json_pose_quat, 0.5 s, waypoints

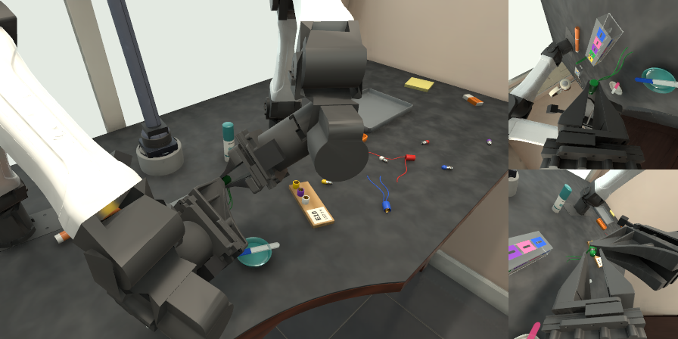R 286 -2 133, -45 86 -23, 40 42 81, 23. L 275 29 128, -38 -72 -58, 70 19 -69, 13. Camera 623 -146 447, -66 43 -61, 54 84 0
{"right": {"position": [0.286, -0.002, 0.133], "rotation": [0.313, -0.039, -0.783, -0.536], "gripper": 0.023}, "left": {"position": [0.275, 0.029, 0.128], "rotation": [0.016, 0.441, 0.772, -0.458], "gripper": 0.013}}

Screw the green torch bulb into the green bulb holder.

{"right": {"position": [0.287, -0.002, 0.130], "rotation": [-0.015, 0.379, -0.686, -0.621]}, "left": {"position": [0.276, 0.028, 0.129], "rotation": [0.019, 0.442, 0.773, -0.455], "gripper": 0.003}}
